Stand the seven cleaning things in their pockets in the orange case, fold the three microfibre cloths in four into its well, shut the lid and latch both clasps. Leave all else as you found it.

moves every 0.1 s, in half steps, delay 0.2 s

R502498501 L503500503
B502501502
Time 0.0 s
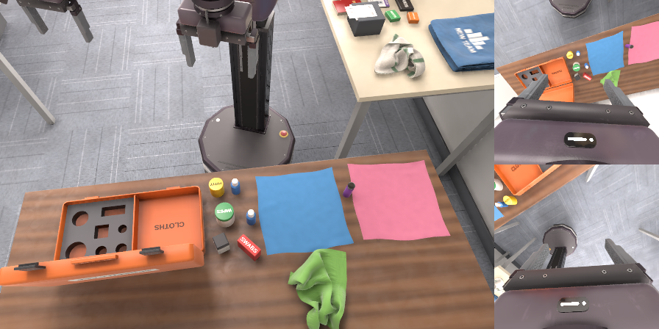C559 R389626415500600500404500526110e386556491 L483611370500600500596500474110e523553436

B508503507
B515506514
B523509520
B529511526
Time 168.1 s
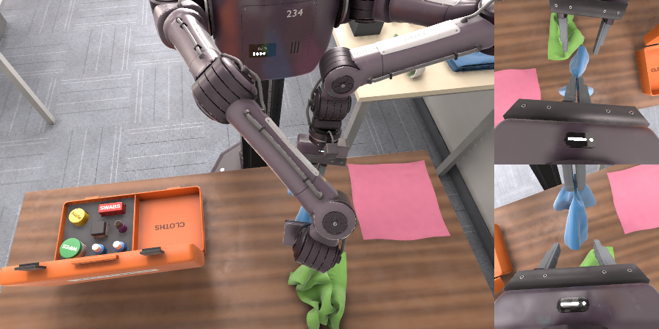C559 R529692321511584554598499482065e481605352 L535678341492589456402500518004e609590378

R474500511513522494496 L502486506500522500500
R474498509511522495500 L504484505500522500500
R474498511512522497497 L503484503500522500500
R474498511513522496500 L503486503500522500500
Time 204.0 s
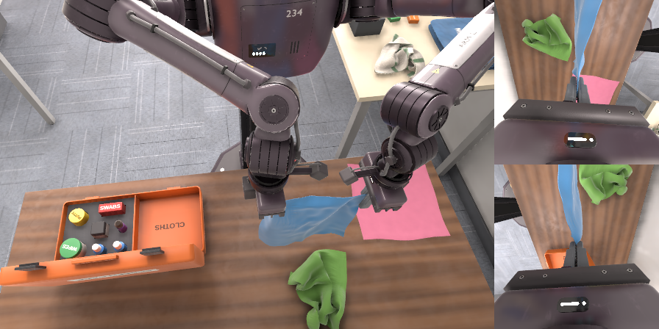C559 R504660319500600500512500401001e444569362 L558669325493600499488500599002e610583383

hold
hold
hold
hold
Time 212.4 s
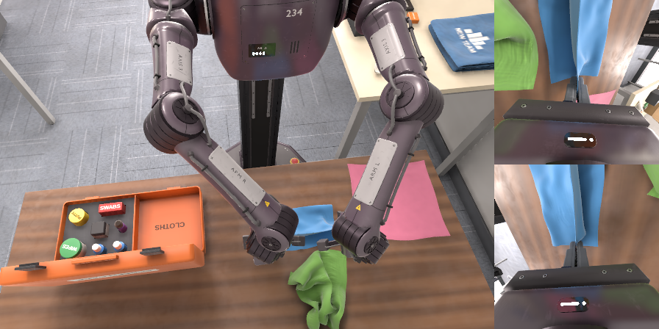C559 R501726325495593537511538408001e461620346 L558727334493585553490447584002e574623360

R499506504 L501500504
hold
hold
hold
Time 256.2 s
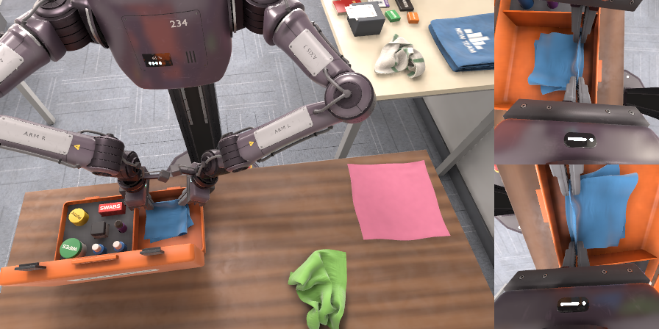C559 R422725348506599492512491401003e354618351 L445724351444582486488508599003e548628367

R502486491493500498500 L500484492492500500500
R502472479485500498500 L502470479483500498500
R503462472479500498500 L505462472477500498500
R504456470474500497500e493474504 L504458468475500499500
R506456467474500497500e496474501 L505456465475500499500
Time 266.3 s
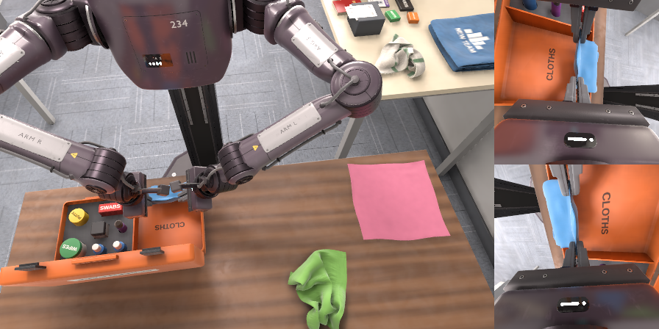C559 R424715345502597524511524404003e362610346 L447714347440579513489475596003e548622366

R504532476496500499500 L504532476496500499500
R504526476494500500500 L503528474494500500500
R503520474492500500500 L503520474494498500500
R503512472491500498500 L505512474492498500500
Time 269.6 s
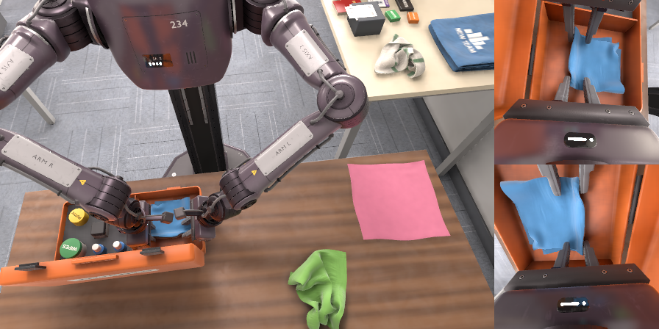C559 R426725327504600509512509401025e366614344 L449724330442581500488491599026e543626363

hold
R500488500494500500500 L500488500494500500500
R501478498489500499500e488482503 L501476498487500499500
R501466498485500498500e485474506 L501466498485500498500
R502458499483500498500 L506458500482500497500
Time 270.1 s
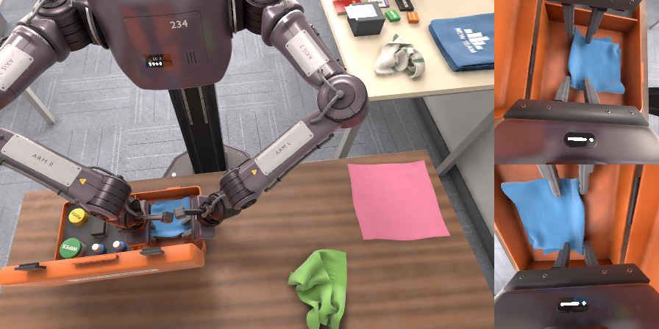C559 R426724327504600506512506401025e365613345 L449723330442581498488494599026e545624364

R505448505487500497500 L519448507487500497500
R510442512 L531440514
R519444517498502501500 L544444517497502497500
R530452519500504500503 L554454514500504492503
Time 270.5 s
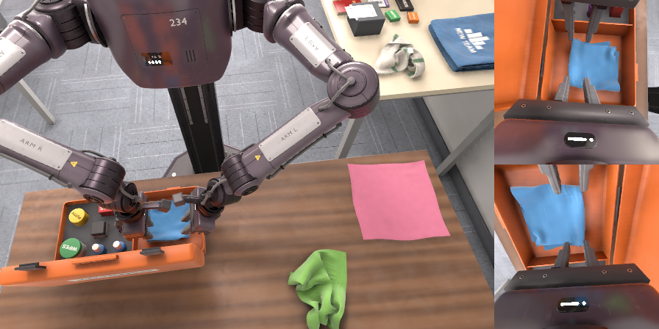C559 R427714327506600496512495401025e361607347 L452713330444582489488505599026e551617368

R544470517502508499500 L569472508502506485500
R556486516502510499505e545496481 L581488500501510481504
R560494515501512498500e551500482 L585496499500512479500e511464516
R562492514501512498500e552500484 L587496499502510477500
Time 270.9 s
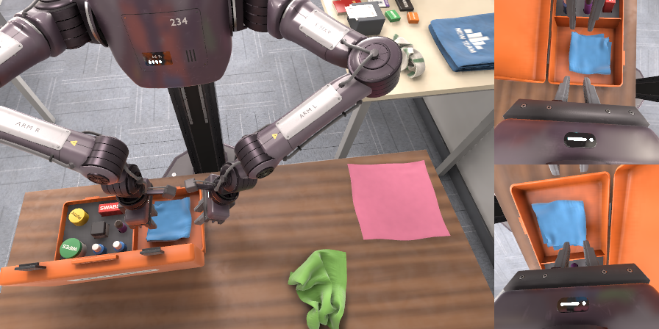C559 R435705330506600496507496400030e367604345 L465704332450586491492506600026e558609375

R560492515501510498500 L585494499501510475500
R558492515501510498503 L585494501502512477504
R559494517501512498500 L585494499502512477500
R560492515501512498500 L587494499502510477500
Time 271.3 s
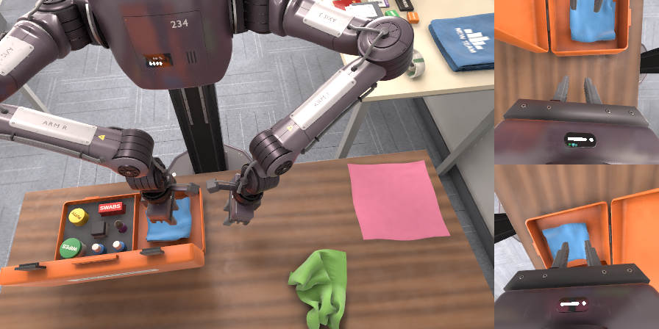C559 R449704333507600496499496400033e378605342 L485703332465594495502506600034e560602378

R558492515501512498500 L586494497500510477500e507492511
R558492515503512497503 L584494497499510475503e508506508
R558494515503512497500 L583494500501510475500
R558492513501510498500 L582494498502510477500
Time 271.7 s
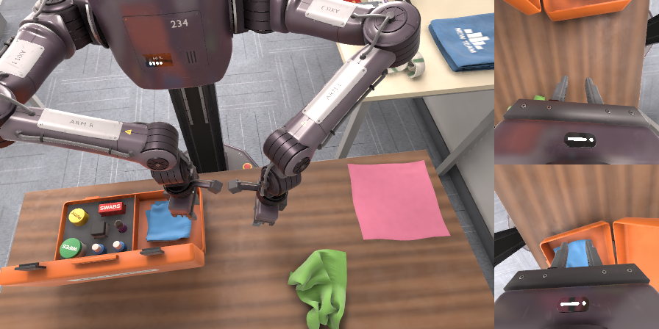C559 R462702336508600497489498401036e389606340 L505702331482598498511504599037e563600382

R547494512499508498500 L570492499501510481500
R534494511499508498500 L552494500500506485500
R517496508 L525496501499504490500
R502498501
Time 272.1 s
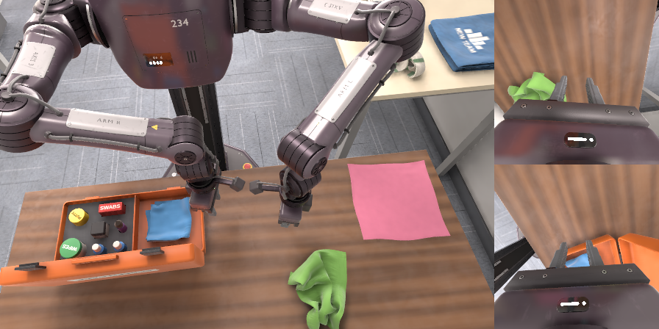C559 R474701339509600498481500402036e399608340 L522701330497600500518501598037e564598384

L496498501
hold
L499498502
hold
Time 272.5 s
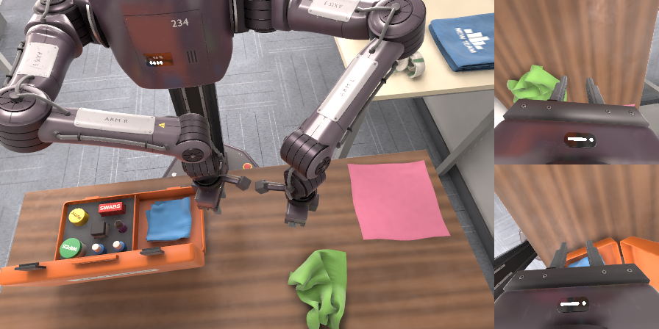C559 R476701339510599498480500402036e399608340 L524701330500600500520500598037e564598384

hold
hold
hold
B500502501
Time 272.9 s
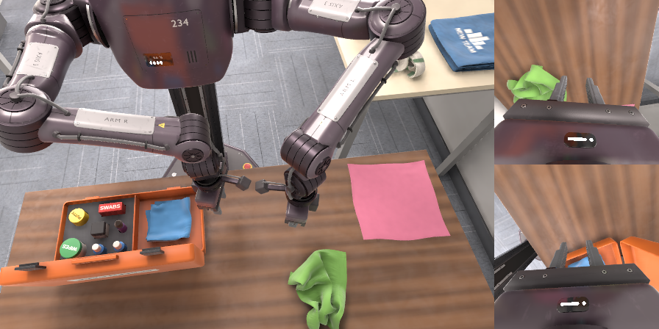C559 R476701339510599498480500402036e399608340 L524701330500600500520500598037e564598384

B498509505
L499498502 B496518510
B495527515
B494536519
B492543523
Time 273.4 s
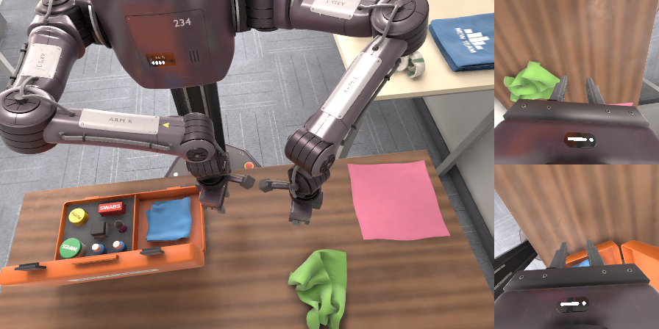C559 R482701341510599498482500402036e409608341 L530701333501600500518500598037e572598389

B490548527
B489552529
B489554530
B489554530
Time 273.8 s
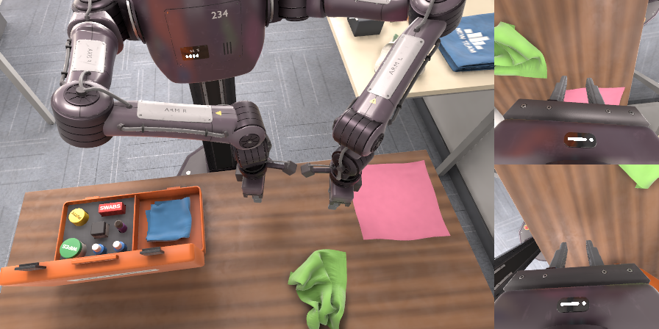C559 R510701351510599499490500401036e438608345 L558701347500600500510500600037e596598407

B489553530
B490552529
B491548527
B492542523
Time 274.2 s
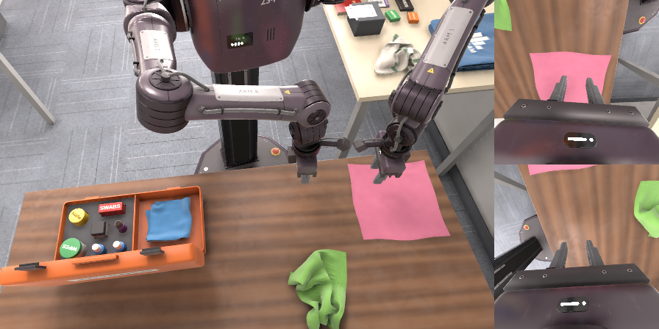C559 R541701365510600499499500400036e469608352 L590701366500600500501500600037e622598428

B493534519
B494527515
B496518510
B499509505
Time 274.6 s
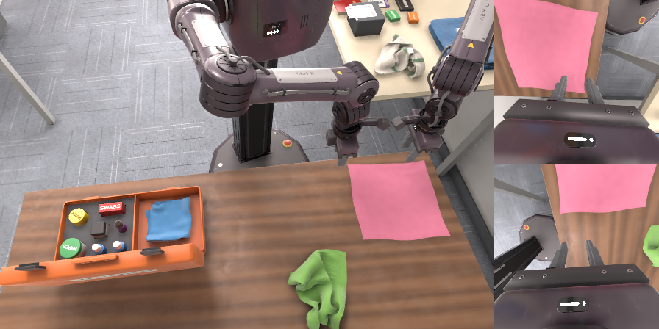C559 R563701378510600500506500400036e490608359 L612701382500600500494500600037e637598444

hold
R496500499
hold
hold
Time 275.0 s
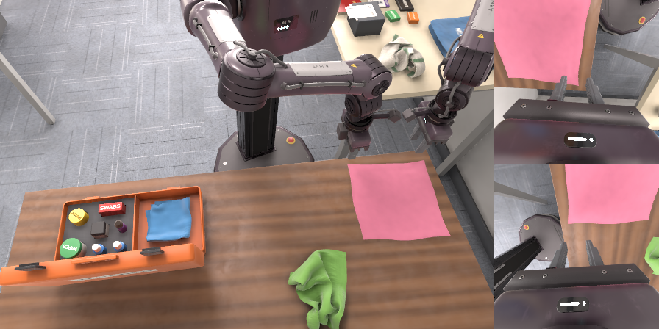C559 R567701380510599500507500400036e493608360 L616701385500600500492500600037e640598446

hold
hold
hold
hold
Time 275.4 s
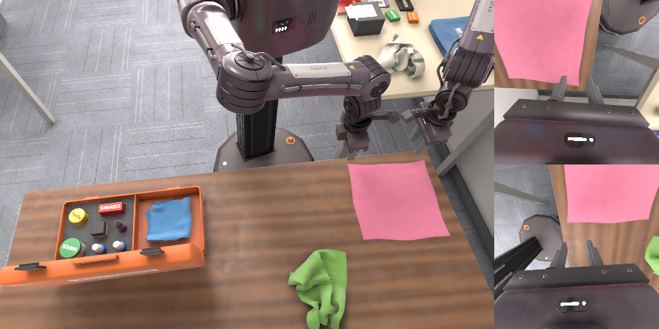C559 R567701380510600500507500400036e494608360 L616701385500600500492500600037e640598447

hold
R498500501 L498500501
R502508491 L506508492
R507518479 L514518477
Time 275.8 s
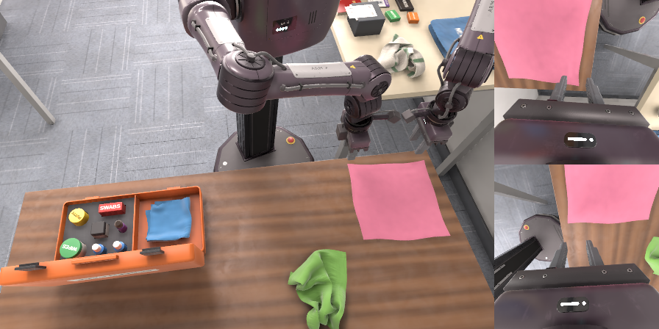C559 R567701380510599500507500400036e493608360 L616701384500600500492500600037e640598447

R513532463501502502500 L522532461500502500500
R516544452 L531542448
R519548447501502502500 L536548442500502500500
R519548447 L536548442
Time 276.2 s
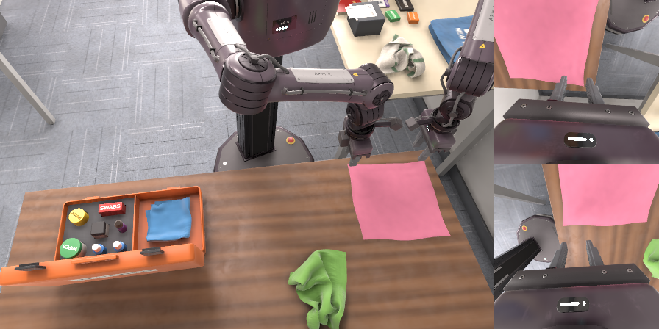C559 R570707374509600501507500400036e496612361 L620707378500600500493500600037e637601439

R517546450498502501500 L533546445500502500500
R516546454498502501500 L532546450
R513542465 L525542462498502499500
R510536476 L514536475
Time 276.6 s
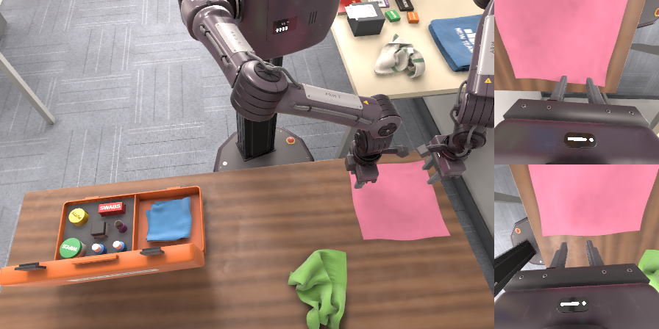C559 R575718362508600500505500400036e502619364 L629718365499600501495499600037e631609427

R505532486 L506532486
R502530493500502500500 L502530493
R501522496e518512514 L501522498
R499514498 L501514498
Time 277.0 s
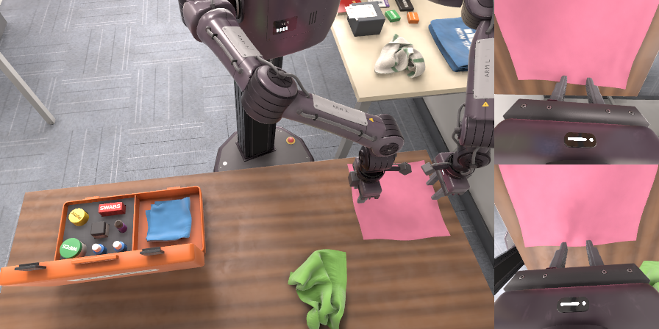C559 R577727357507600500505500400036e506624367 L632727359500600500495500600037e627615422

R498506501
hold
hold
hold
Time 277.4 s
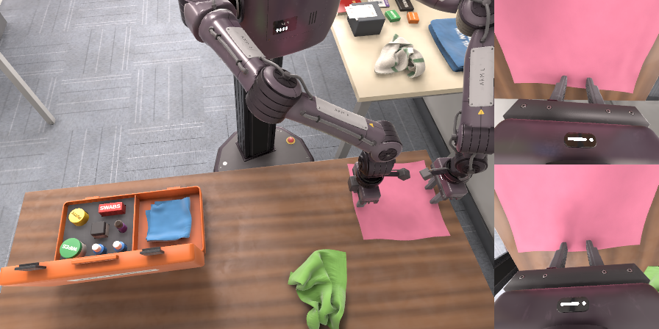C559 R578730356507600501504500400036e507625367 L633730359500600500495500600037e627617422

hold
hold
R496498501
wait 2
R496498501
R496500501 L497500503
R496504501 L497504503
R497506503 L496506501
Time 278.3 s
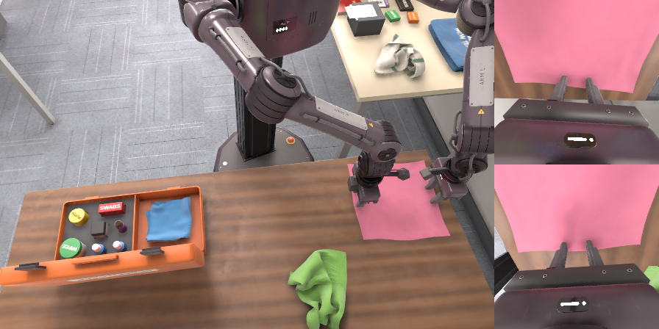C559 R577730356507600500504500400036e507625367 L633730359500600500495500600037e627617422

R499504502 L498504501
R499504502 L499506502
hold
R498506501
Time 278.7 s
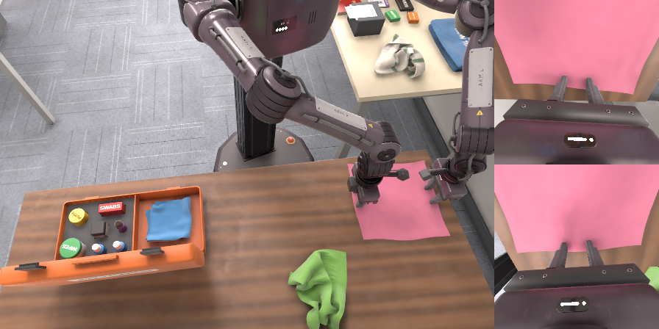C559 R577730356507600500504500400036e508625368 L633731359500600500495500600037e626618421

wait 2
R496504501500500500490 L497506503500500500490
R496504501500500500490 L497506503500500500490
R498504501500500500490 L499506502500500500490
hold
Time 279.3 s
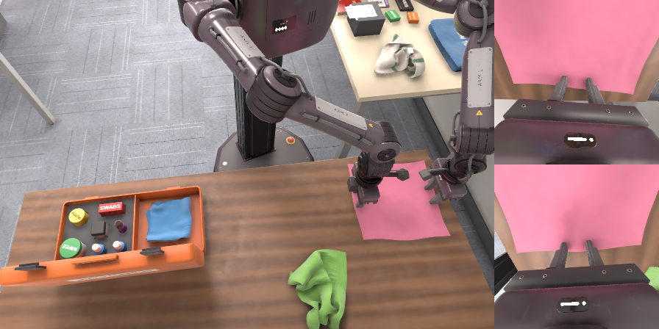C559 R577730356507600500505500400036e508625368 L633731359500600500495500600037e626618421

L497506503
hold
R496504501500500500492 L497506503500502500492
hold
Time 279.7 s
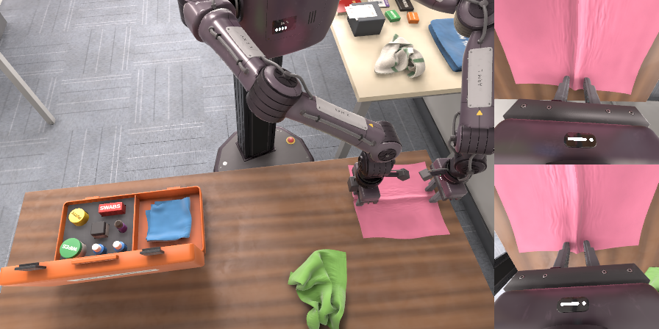C559 R578730356507600500505500400027e508625368 L633731359500600500495500600027e626618421

hold
R496504501500500500504 L497504503
hold
R496506501 L497506503
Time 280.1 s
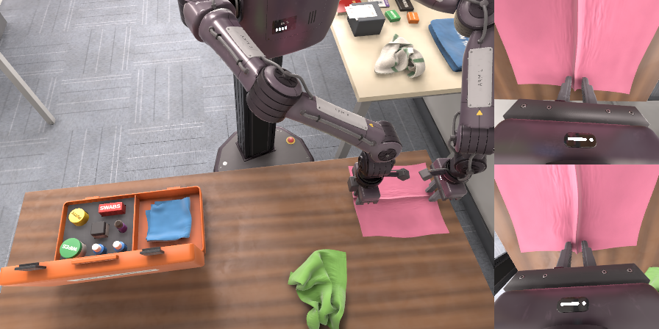C559 R578730356507600500505500400020e508625368 L633731359500600500496500600019e626618421

R496504501500500500490 L497506503500500500490
L497506503500500500490
L497506503500500500490
hold
R496506501
hold
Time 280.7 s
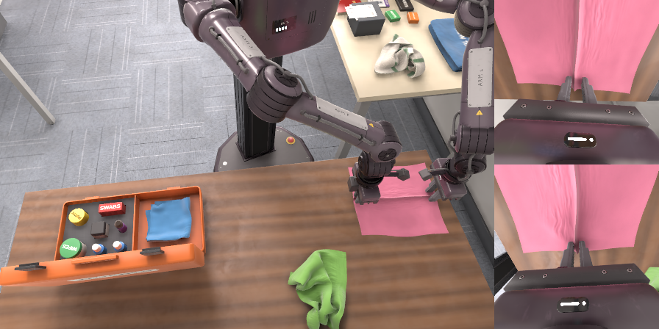C559 R578730356507600500505500400010e508625368 L633731359500600500495500600013e626618421

R496504501
hold
R496504501500500500495 L497506503501500502495
R496506501500500500495 L497506503501500502495
R496504501500500500495 L497506503502500499500
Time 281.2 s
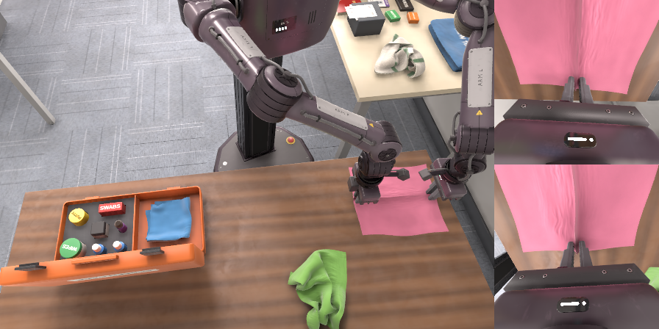C559 R578730356507600500505500400010e508625368 L633731358500600499495501600003e626618421

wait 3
R496506501
hold
L497508505
R496504501
hold
hold
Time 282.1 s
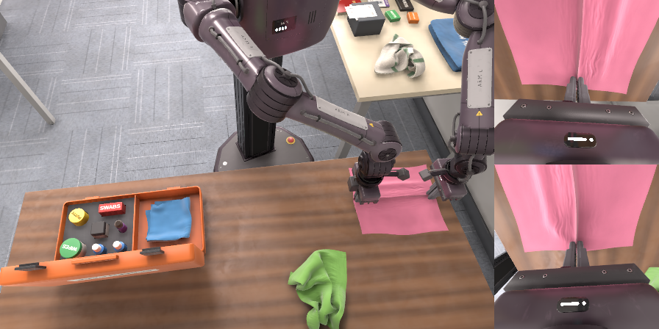C559 R578730356507600500505500400003e508625368 L633731358500600500495500600003e626618421

R496506501
L497506505
R496504501
L497508503
hold
hold
R496506501
hold
L497506505
hold
R496504501 L497508503
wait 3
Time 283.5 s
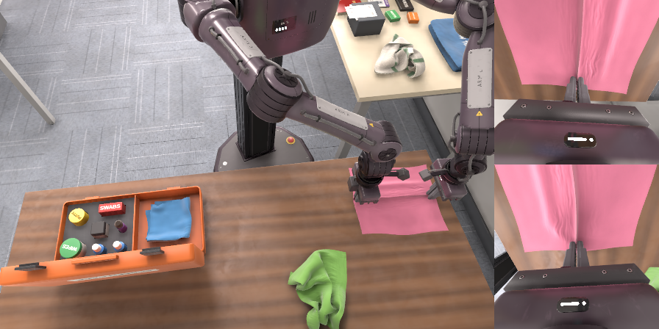C559 R578730356507600500505500400003e508625368 L633731358500600500495500600003e626618421

R496506501
hold
L497506505
R496504501
L497508503
hold
R496506501
hold
L497506505
hold
R496504501 L497508503
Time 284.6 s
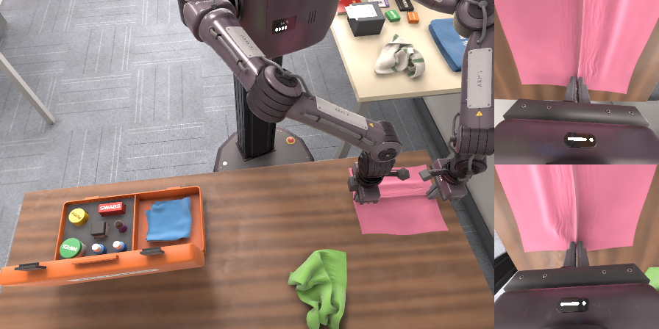C559 R578730356507600500505500400003e508625368 L633731358500600500495500600003e626618421

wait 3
R496506501 L497506505
hold
hold
R496504501 L497508503
hold
hold
R496506501
hold
L497506505
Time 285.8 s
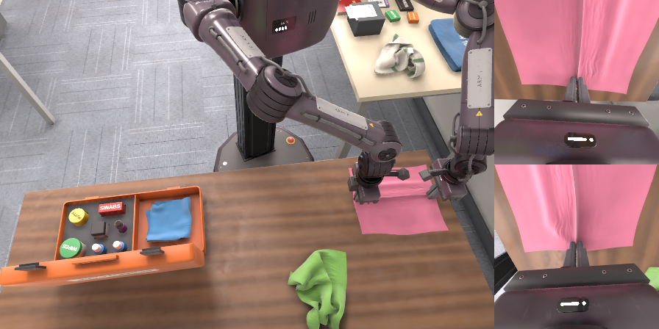C559 R578730356507600500505500400003e508625368 L633731358500600500495500600003e626618421

hold
R496504501 L497508503
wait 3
R496492501 L497494505
R494478502 L495480505
R494460502499502498500 L495462505
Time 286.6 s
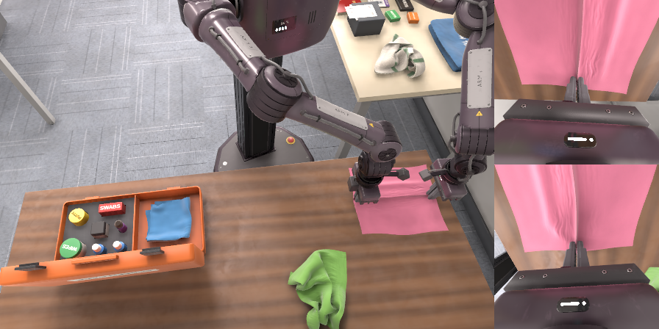C559 R577730356506600500505500400003e508625368 L633730359500600500495500600003e626618421

R493450504 L495450505
R492448502 L493446506
R493448504 L494446508
R489448505500498500500 L492448508
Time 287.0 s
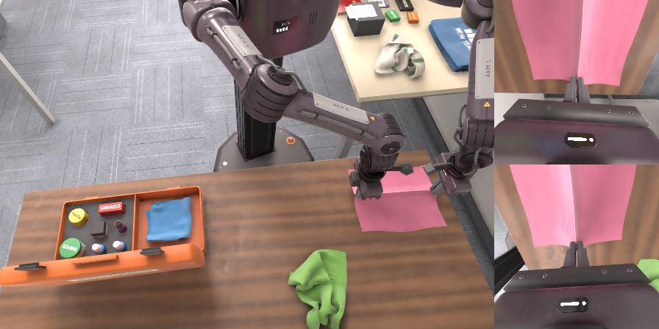C559 R577720356507600500504500400003e504619365 L632721359500600500495500600003e628611424

R486446508 L487446512500498500500
R484444509e483462492 L483444513
R480446512502498499500 L481444515
R474452518504498501500 L477450523502498501500
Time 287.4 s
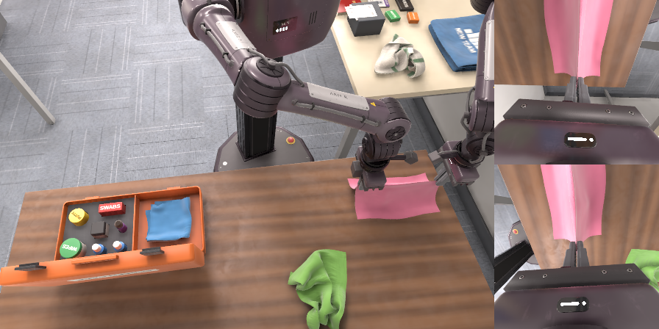C559 R575708358508600500505500400003e500612363 L630709361500600500494500600003e631604428

R468460526504498501500 L469458529506498500500
R459466532506498500500 L460466536508498500500
R454472537511498501500 L455472541510498499500
R458478534511498501500 L459478538509498502500
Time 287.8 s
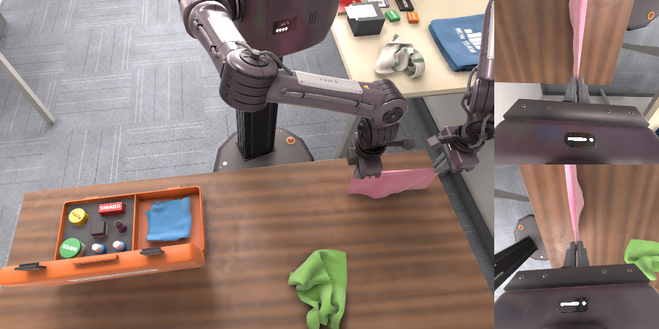C559 R568699363508600504507503400003e492606360 L624699367500600503493497600003e633598433

R468484526506498500500 L468482527506498500500
R483492515 L484490517
R493498506502500501500
hold
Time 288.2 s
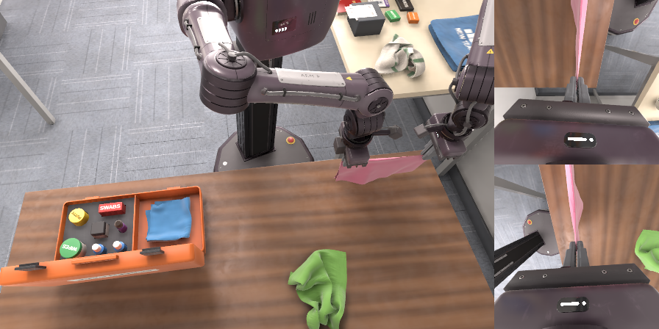C559 R561695368507599509508508401003e486605358 L617696373499600508492492599003e633596434

L498500501
hold
hold
hold
